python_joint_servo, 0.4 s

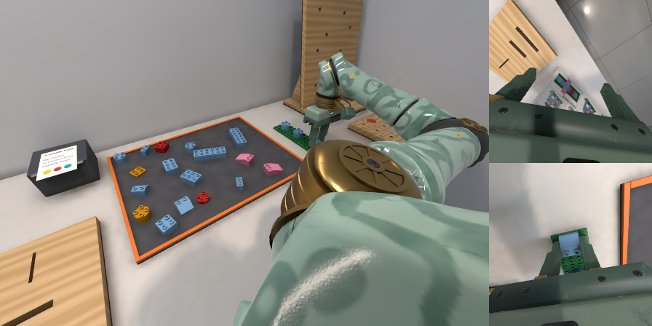R joints 123 137 -88 99 -142 127 135, 147 -674 28, -1 1 -100, 64 77 0, 31. L joints 151 29 -100 98 163 -116 106, 510 110 236, 1 0 -100, 0 100 0, 110. Torso joints 112. Base. Head -73 39. Camera 206 -82 390, 23 -74 -64, -96 -29 0
right.servo_j([2.155, 2.397, -1.537, 1.731, -2.483, 2.222, 2.363])
right.gripper.move(0.031)
left.servo_j([2.631, 0.500, -1.749, 1.708, 2.849, -2.021, 1.855])
left.gripper.move(0.110)
torso.move(0.112)
base.move(0.000, 0.000, 0.000)
head.move(-1.273, 0.688)

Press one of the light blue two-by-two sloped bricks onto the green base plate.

right.servo_j([2.169, 2.400, -1.562, 1.725, -2.483, 2.207, 2.364])
right.gripper.move(0.001)
left.servo_j([2.632, 0.497, -1.750, 1.706, 2.850, -2.022, 1.856])
